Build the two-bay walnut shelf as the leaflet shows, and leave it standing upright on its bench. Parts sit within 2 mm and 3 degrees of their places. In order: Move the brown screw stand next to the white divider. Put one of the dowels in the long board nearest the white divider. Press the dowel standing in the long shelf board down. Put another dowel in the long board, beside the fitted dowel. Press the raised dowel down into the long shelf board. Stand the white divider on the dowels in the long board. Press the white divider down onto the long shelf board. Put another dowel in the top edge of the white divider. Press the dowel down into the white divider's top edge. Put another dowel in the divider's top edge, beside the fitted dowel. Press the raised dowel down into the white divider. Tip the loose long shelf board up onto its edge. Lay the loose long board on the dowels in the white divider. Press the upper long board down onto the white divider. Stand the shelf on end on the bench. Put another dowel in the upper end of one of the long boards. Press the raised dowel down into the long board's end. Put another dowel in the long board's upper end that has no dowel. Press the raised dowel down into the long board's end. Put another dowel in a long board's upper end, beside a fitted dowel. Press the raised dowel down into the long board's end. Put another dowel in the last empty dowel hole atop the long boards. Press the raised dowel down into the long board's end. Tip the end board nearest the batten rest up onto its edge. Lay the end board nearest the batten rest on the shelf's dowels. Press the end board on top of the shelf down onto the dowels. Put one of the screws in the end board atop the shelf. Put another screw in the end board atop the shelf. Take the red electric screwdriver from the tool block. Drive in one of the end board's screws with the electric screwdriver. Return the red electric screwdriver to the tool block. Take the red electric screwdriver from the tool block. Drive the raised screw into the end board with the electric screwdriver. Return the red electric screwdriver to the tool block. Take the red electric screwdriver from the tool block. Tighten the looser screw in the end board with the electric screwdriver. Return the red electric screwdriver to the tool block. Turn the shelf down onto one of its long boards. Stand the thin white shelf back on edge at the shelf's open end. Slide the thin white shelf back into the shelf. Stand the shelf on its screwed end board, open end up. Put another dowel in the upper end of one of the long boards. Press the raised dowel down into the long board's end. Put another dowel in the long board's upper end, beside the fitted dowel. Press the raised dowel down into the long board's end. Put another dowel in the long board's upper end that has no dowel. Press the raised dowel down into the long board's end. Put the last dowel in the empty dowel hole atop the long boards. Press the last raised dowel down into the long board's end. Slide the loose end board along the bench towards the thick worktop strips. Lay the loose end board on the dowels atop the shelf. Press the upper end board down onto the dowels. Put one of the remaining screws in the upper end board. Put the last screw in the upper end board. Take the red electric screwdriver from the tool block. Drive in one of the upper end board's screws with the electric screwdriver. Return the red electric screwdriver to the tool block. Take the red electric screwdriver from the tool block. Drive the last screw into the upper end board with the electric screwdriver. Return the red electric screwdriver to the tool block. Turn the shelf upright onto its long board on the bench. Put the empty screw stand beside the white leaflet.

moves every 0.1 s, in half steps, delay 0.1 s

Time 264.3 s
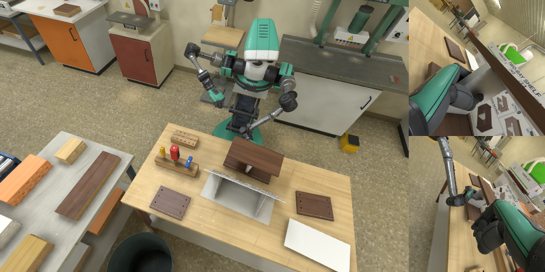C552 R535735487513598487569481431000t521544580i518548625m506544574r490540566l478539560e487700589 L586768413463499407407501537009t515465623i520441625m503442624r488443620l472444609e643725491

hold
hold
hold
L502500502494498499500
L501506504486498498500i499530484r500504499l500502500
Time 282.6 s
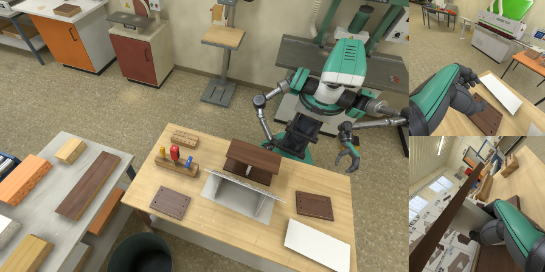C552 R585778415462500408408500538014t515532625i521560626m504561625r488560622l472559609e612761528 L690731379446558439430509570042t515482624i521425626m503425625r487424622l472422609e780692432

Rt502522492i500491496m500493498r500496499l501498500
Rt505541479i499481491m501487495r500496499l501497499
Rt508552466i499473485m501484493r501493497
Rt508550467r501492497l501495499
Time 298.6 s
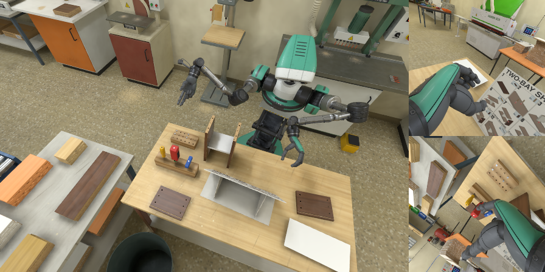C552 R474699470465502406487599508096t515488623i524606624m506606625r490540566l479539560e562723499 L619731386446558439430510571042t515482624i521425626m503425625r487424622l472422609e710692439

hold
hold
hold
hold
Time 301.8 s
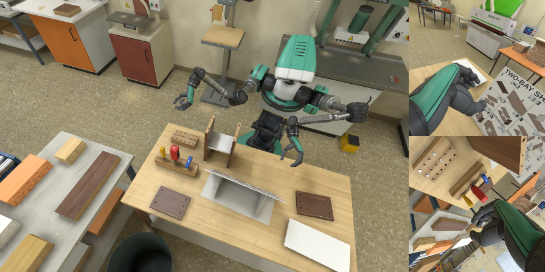C552 R469711464411543483542560432015t515532624i524562625m506561625r490540566l479539560e562726498 L620731386446558439430509571042t515482624i521425626m503425625r487424622l472422609e710692439

R498536498487528480500e498518500
R499536496487528480500e500518500
R499534496487528480500e500516500
R498536498487528480500e502514498
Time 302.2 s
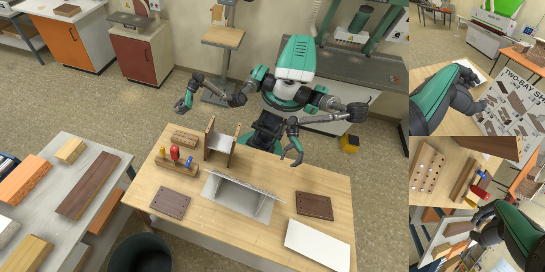C552 R469719464416555496534546418015t515532624i524562625m506561625r490540566l479539560e562730498 L620731386446558439430509571042t515482624i521425626m503425625r487424622l472422609e710692439

R498534498485530480500e500514500
R498530498484530482500e500512500
R498528500486530482500e500508500
R498526498486530482500e500504500
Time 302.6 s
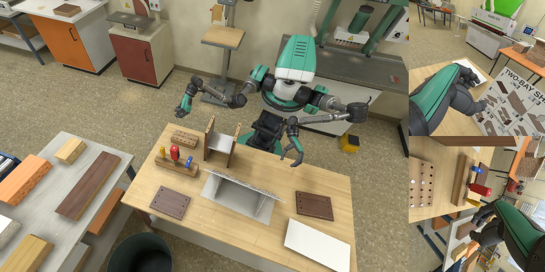C552 R469727464426566507520533408015t515532624i524562625m506561625r490540566l479539560e562732498 L620731386446558439430509571042t515482624i521425626m503425625r487424622l472422609e710692439

R498524498486530482500
R498522498486530482500
R498524498486530482500e494508503
R498524498486530482500
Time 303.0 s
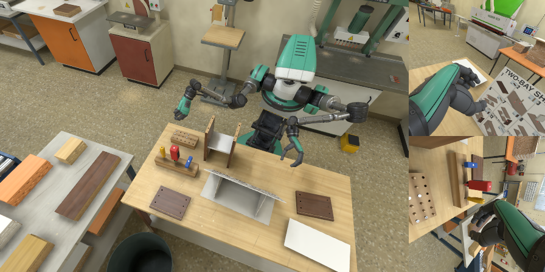C552 R469732464438577516502522402015t515532624i524562625m506561625r490540566l479539560e562733499 L620731386446558439430509571042t515482624i521425626m503425625r487424622l472422609e710692439

R496528501486530482500
R496528499484530484500
R496532499484530484500
R498536500486530484500
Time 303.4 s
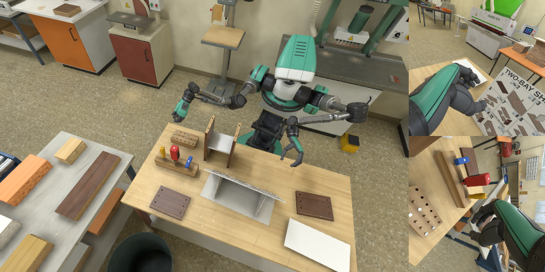C552 R469739464452586519482512402015t515532624i524562625m506561625r490540566l479539560e562734499 L620731386446558439430509571042t515482624i521425626m503425625r487424622l472422609e710692439

R496538499486530484500
R496538499486530484500e500516502
R498536502484530484500e497520504
R498536502484530484500e500520502
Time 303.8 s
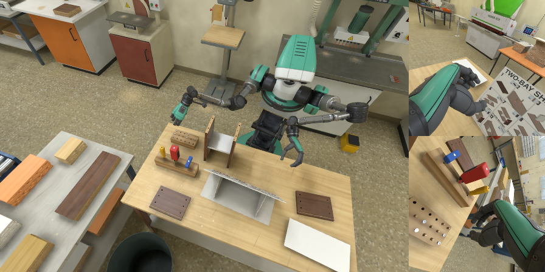C552 R469748463468593518462505408015t515532624i524562625m506561625r490540566l479539560e562737499 L620731386446558439430509571042t515482624i521425626m503425625r487424622l472422609e710692439

R496538501484530484500e500516502
R496540499486530484500e499520504
R496538501486532486500e501520504
R498538502486532486500
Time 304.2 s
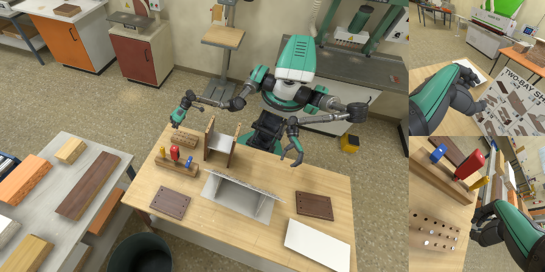C552 R468756463483598513442501418015t515532624i524562625m506561625r490540566l479539560e562741500 L620731386446558439430509571042t515482624i521425626m503425625r487424622l472422609e710692439

R498538502484532486500
R498540502484530486500e501522504
R498542502486530486500e499526506
R496550503487526488500e501532506
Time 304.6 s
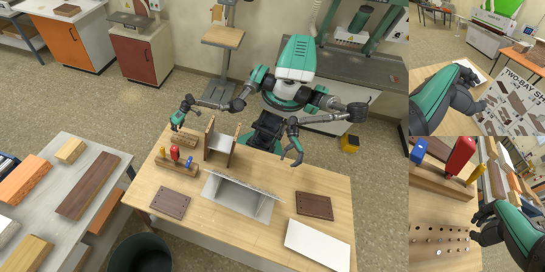C552 R468765463495600505425499434015t515532624i524562625m506561625r490540566l479539560e562745500 L620731386446558439430509571042t515482624i521425626m503425625r487424622l472422609e710692439

R498558502489522490500e505534505
R500558502495512495500e507532505
R500550500e505530509
R502532500500500500500e501522508
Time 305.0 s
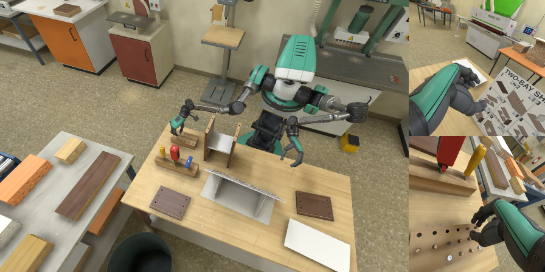C552 R468777463500600500419500442015t515532624i524562625m506561625r490540566l479539560e563752502 L620731386446558439430509571042t515482624i521425626m503425625r487424622l472422609e710692439

hold
hold
hold
R492512499
R484524498500502500500
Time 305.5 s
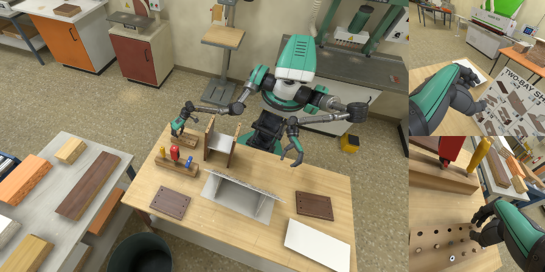C552 R468779463500600500419500442015t515532624i524562625m506561625r490540566l479539560e563753503 L620731386446558439430509571042t515482624i521425626m503425625r487424622l472422609e710692439

R482528498
R488524498
R494522499
R498520500
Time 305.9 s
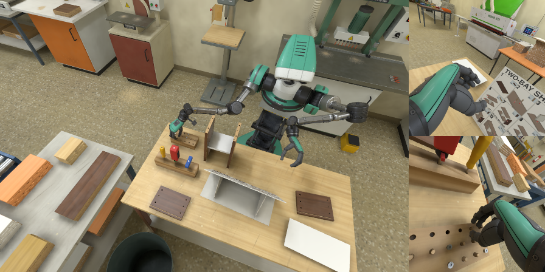C552 R465784463500600500418500443015t515532624i524562625m506561625r490540566l479539560e561754504 L619731386446558439430509571042t515482624i521425626m503425625r487424622l472422609e710692439

R500512500
hold
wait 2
Rt500499500
R500502500
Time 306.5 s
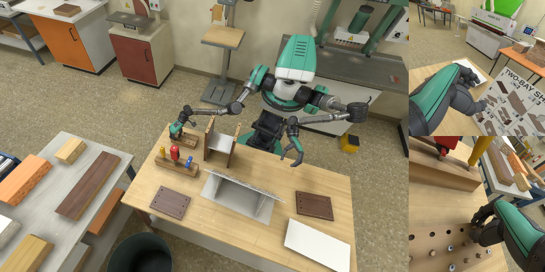C552 R465787463500600500418500443014t515532624i524562625m506561625r490540566l479539560e561754504 L620731386446558439430509571042t515482624i521425626m503425625r487424622l472422609e710692439

hold
R500502502
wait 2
R500500500t500499501
R500498500t500501501i500497500m500497500
Rt500504500i500495500m500495500
Rt500505500i500495500m500495500
Rt500506500i500494500m500495500
Rt500505500i500495500m500495500
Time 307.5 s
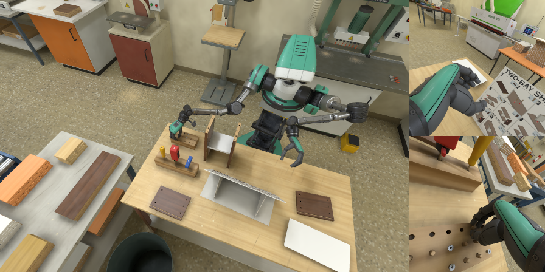C552 R465786463500600500418500443006t515536625i524557626m506557625r490540566l479539560e561754504 L620731386446558439430509571042t515482624i521425626m503425625r487424622l472422609e710692439

Rt500505500i500494500m500495500
Rt500502499i500499499m500499499
Rt500504498i499498499m500499499r500500498l500500498
Rm500500499r500500497
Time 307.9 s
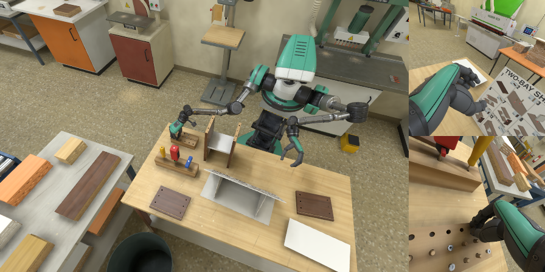C552 R465786463500600500418500443000t515538625i524553626m506553625r490540566l479539560e561754504 L620731386446558439430509571042t515482624i521425626m503425625r487424622l472422609e710692439

Rt500506498i499496499m500497499l500500497
Rt500505499r500501498
hold
hold
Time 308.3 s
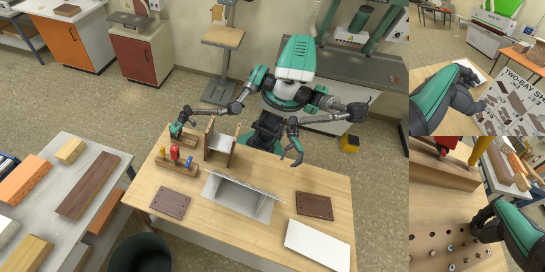C552 R465786463500600500418500443000t515539624i524553626m506553625r490541563l478539557e561754504 L620731386446558439430509571042t515482624i521425626m503425625r487424622l472422609e710692439

hold
hold
hold
Rr500500499l501501499
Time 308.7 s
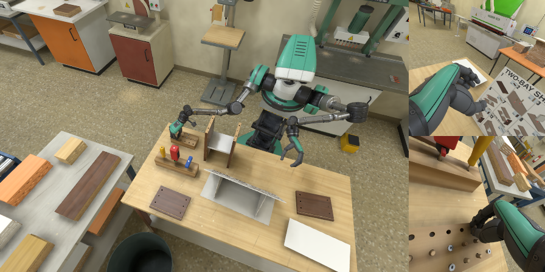C552 R465786463500600500418500443000t515539624i524552626m506553625r490541563l478539557e561754504 L620731386446558439430509571042t515482624i521425626m503425625r487424622l472422609e710692439

hold
R500496500
R500482500
R500462500
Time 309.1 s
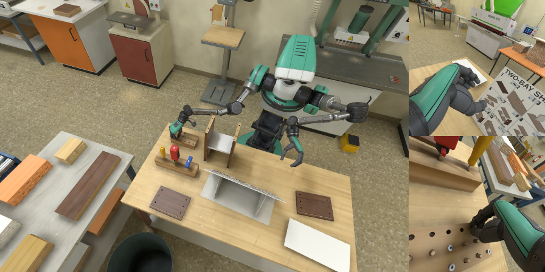C552 R465786463500600500418500443000t515539624i524552626m506553625r490541562l479540556e561754504 L620731386446558439430509571042t515482624i521425626m503425625r487424622l472422609e710692439

R502440500
R506424497500498500500
R519408490500494500500e497464490
R533396482500492500500e502460486
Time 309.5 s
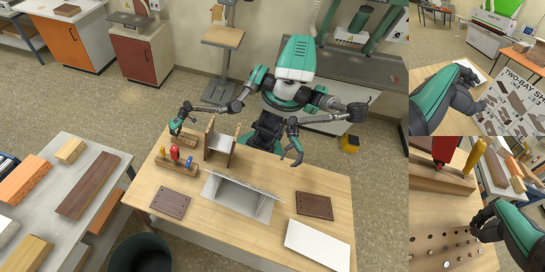C552 R466773462500600500419500442000t515539624i524552626m506553625r490541562l479540556e560747502 L620731386446558439430509571042t515482624i521425626m503425625r487424622l472422609e710692439

R539390479500490500500e504452482
R541392477500490498500e506446485
R546394476500488498500e506446487
R550396474500488500500e505450491
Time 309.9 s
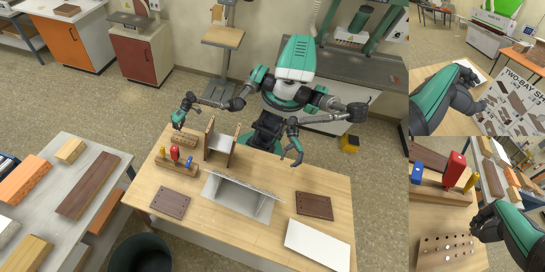C552 R474750458500600500423500436000t515539624i524552626m506553625r490541562l479540556e562737499 L620731386446558439430509571042t515482624i521425626m503425625r487424622l472422609e710692439

R556400473500488500500e505458495
R560404472500486500500e504462497
R569412469500486498500e503466496
R573414467500486498500e500470500
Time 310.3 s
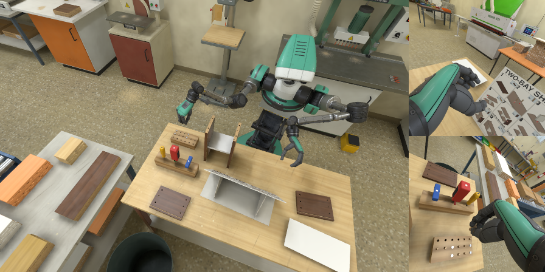C552 R486729452499600500429500429000t515539624i524552626m506553625r490541562l479540556e563729498 L620731386446558439430509571042t515482624i521425626m503425625r487424622l472422609e710692439

R577418466500484498500e504466501
R581424466498484498500e506468499
R587430465498484500500e506474499
R592442462500482500500e510480497
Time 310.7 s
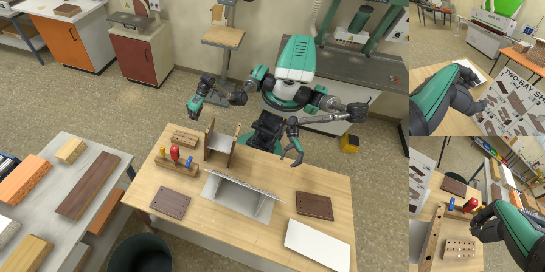C552 R503712444500600500438500422000t515539624i524552626m506553625r490541562l479540556e564723497 L620731386446558439430509571042t515482624i521425626m503425625r487424622l472422609e710692439

R598452459500482498500e521480491
R603468457499480496500e535488482
R605480455498480498500e546496476
R607494456500480500500e552508475
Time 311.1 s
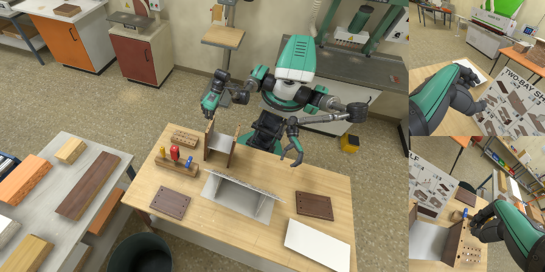C552 R524703435500600500449500414000t515539624i524552626m506553625r490541562l479540556e571720494 L620731386446558439430509571042t515482624i521425626m503425625r487424622l472422609e710692439

R609506456500480498500e554516475
R605512455500482498500e555516477
R594522460500484498500e551524481
R575530470500486500500e542532485
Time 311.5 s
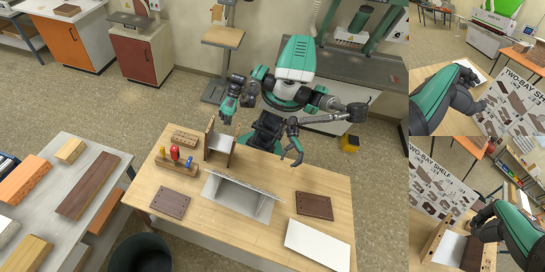C552 R546705426500600500461500408000t515539624i524552626m506553625r490541562l479540556e582724489 L620731386446558439430509571042t515482624i521425626m503425625r487424622l472422609e710692439

R543542483e527544492
R515544494e515544496
R502530500e504528499
R500510500500498498500
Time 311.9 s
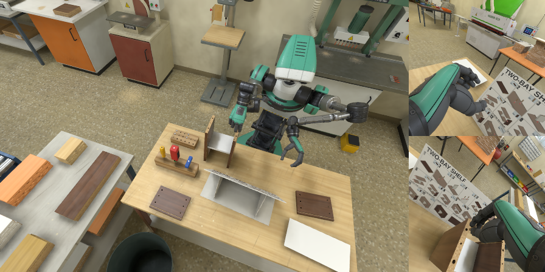C552 R554713423500600500465500406000t515539624i524552626m506553625r490541562l479540556e586732488 L620731386446558439430509571042t515482624i521425626m503425625r487424622l472422609e710692439

hold
hold
hold
hold
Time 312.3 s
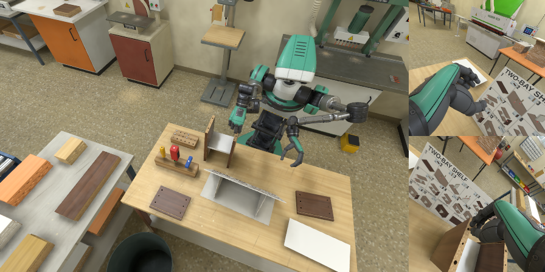C552 R554713423500600500466500406000t515539624i524552626m506553625r490541562l479540556e586732488 L620731386446558439430509571042t515482624i521425626m503425625r487424622l472422609e710692439

R500506500496500501500
R500512500489500505500
R500514500489500505500
R498512500
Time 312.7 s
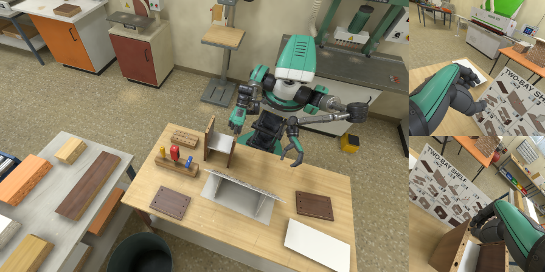C552 R554716422498600495466494406000t515539624i524552626m506553625r490541562l479540556e588737488 L620731386446558439430509571042t515482624i521425626m503425625r487424622l472422609e710692439

R498510500498500500500
R496510499
R498508500
R500506500
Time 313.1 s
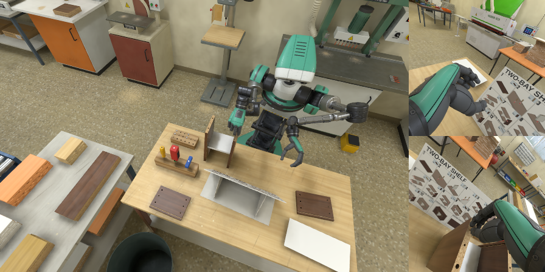C552 R553718422498600494466494406000t515539624i524552625m506552625r490541562l479540556e588739488 L620731386446558439430509571042t515482624i521425626m503425625r487424622l472422609e710692439

R500504500
R500504500
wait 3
Rt501502499i500501500m500501500r500500501l500500501
Rt500496500i500506500m500506500r500500502l500500502
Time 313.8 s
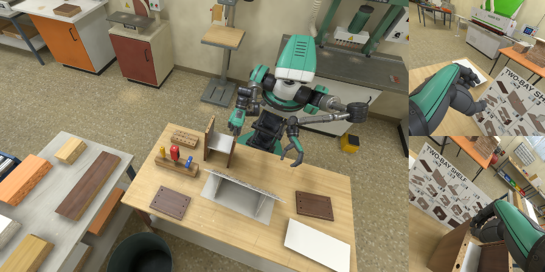C552 R554718422498600494466493406000t515539624i524552625m506552625r490541562l479540556e588739488 L620731386446558439430509571042t515482624i521425626m503425625r487424622l472422609e710692439

Rt500493500i501509500m500509500r500499503
Rt500493500i500508500m500509501r500499503l500500502
Rr500500502
Rm500501500r500500501
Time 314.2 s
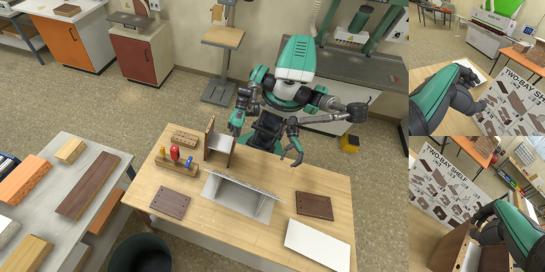C552 R553718422498600494466494406014t515532624i524561625m506562625r490540566l478540558e588739488 L620731386446558439430509571042t515482624i521425626m503425625r487424622l472422609e710692439

Rl500499501
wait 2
R500496500
R500482502
R499470504
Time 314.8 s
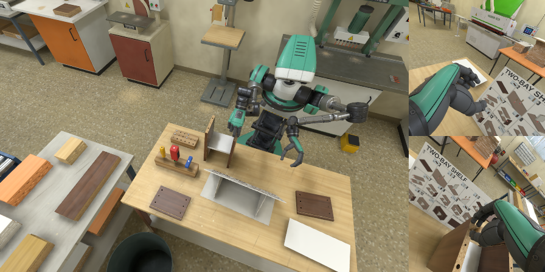C552 R554718422498600494466494406015t515532624i524562625m506562625r490540566l478539559e588738488 L620731386446558439430509571042t515482624i521425626m503425625r487424622l472422609e710692439

R496476516
R493494525
R493512519
R497520508
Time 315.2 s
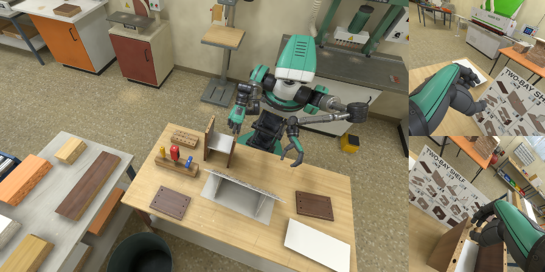C552 R552715425498600494466493406015t515532624i524562625m506562625r490540566l478539559e588738488 L620731386446558439430509571042t515482624i521425626m503425625r487424622l472422609e710692439

R500526500e499526504
R498534500e497528504
R498538498e501530504
R498542498504500499500i499498500
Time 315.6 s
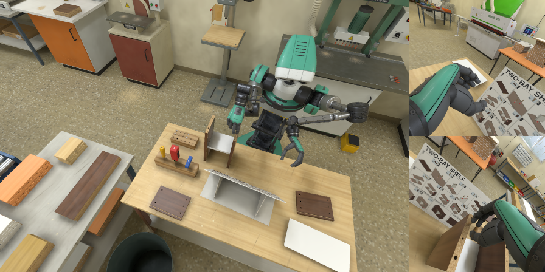C552 R552717426498600492466491406016t515532624i524563625m506562625r490540566l478539559e588741488 L620731386446557439430509571042t515482624i521425626m503425625r487424622l472422609e710692439

R496544497
R497544496
hold
Ri500497501
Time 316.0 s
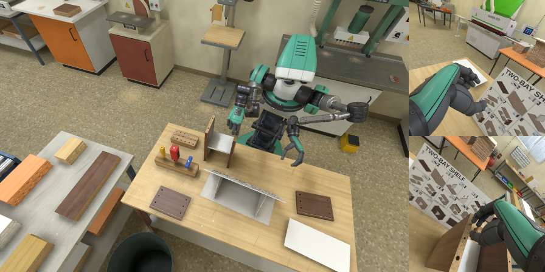C552 R553719425497599490466489407015t515532624i523563625m506562625r490540566l478539559e588743488 L620731387446557439430509571042t515482624i521425626m503425625r487424622l472422609e710692439

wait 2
R494540497
R494544497i501498501
hold
R497544496
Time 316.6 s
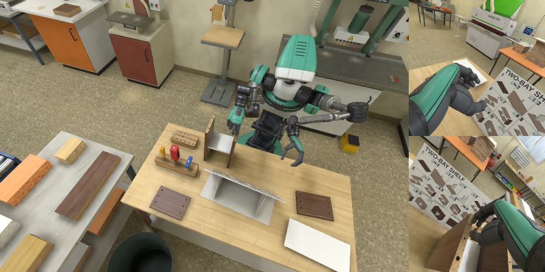C552 R552719426497599489466489407015t515532624i524562625m506562625r490540566l478539559e588743488 L620731387446557439430509571042t515482624i521425626m503425625r487424622l472422609e710692439

R497544496
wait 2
R497546496i499498500
hold
R497546496
R496548497i500497500
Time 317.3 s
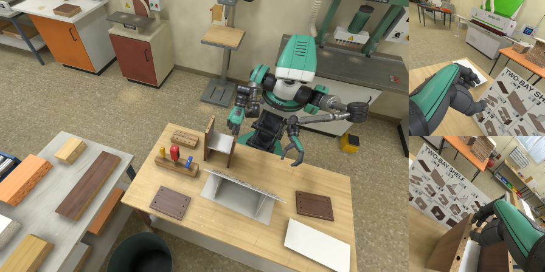C552 R553719426497599489466488407015t515532624i523562625m506562625r490540566l478539559e589744488 L620731387446557439430509571042t515482624i521425626m503425625r487424622l472422609e710692439

hold
R495548495
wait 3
R497548494
R497548496
R496550497i499496501
hold
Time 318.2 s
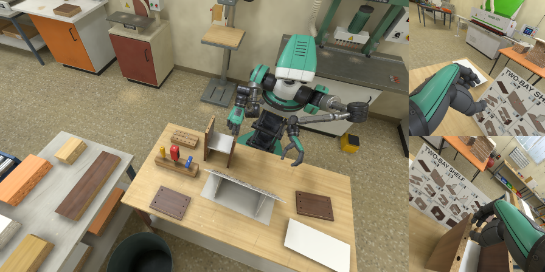C552 R553719426497599488466488407015t515532624i524562625m506562625r490540566l478539559e589744488 L620731387446557439430509571042t515482624i521425626m503425625r487424622l472422609e710692439

R495550495
hold
hold
R495526495i500496499
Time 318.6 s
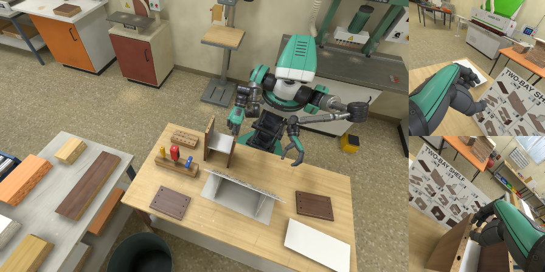C552 R553719426497599488466488407015t515532624i523562626m506562625r490540566l478539559e589744488 L620731387446557439430509571042t515482624i521425626m503425625r487424622l472422609e710692439

R496502497
R498470498e486458498
R500436502e480438499
R501414506i500500499
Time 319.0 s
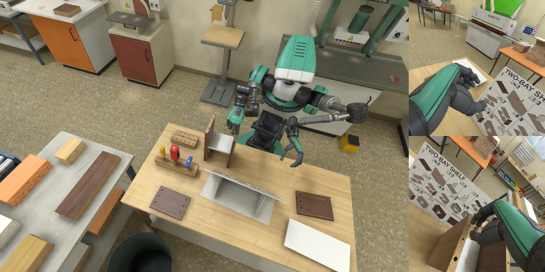C552 R552713425498600493466493406013t515532624i523559625m506562625r490540566l478539559e586736488 L619731386446558439430509571042t515482624i521425626m503425625r487424622l472422609e710692439

R503418504i500503500
R502432500
R498450498
R498472498
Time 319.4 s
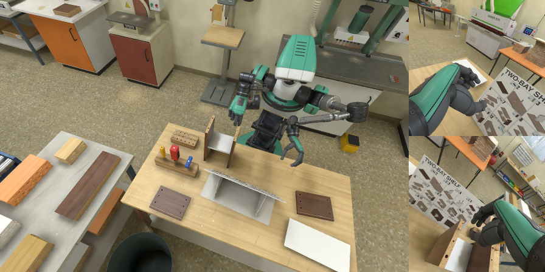C552 R552698426498600494466494406015t515532624i523561625m506562625r490540566l478539559e585721489 L620731386446558439430509571042t515482624i521425626m503425625r487424622l472422609e710692439

hold
hold
hold
hold
hold
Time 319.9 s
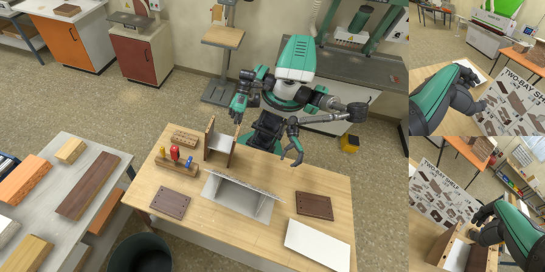C552 R552697426498600494466493406015t515532624i523561625m506562625r490540566l478539559e585720489 L620731386446558439430509571042t515482624i521425626m503425625r487424622l472422609e710692439

R500502500
hold
R500502500
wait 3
R498500500
R490498499499500504500
R478494501497500510500
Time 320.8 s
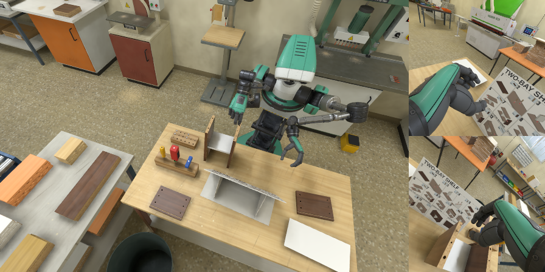C552 R552697425498600494466493406015t515532624i523561625m506562625r490540566l478539559e584720489 L620731386446558439430509571042t515482624i521425626m503425625r487424622l472422609e710692439

R462490501496500518500
R443486503497498526500
R427480504497498536500
R410474508498500544500
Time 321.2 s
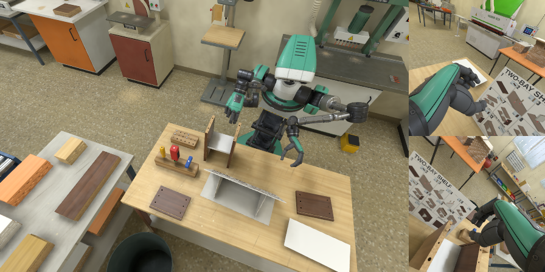C552 R542694426483598491469486406015t515532624i523561625m506562625r490540566l478539559e580720490 L620731386446558439430509571042t515482624i521425626m503425625r487424622l472422609e710692439

R395466516499502550500e475498509
R381454527502502559500e472500512
R372444537509504568500e466500516
R364432551516506577500e459498519
